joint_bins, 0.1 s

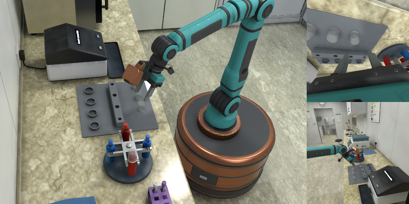R joints -20 -8 106 0 56 0, 633 204 104, 41 15 -90, -34 94 0, 55. Camera 1034 1313 1225, -27 -66 -70, -95 31 8

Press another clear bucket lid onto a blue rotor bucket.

128 128 129 128 127 128 126
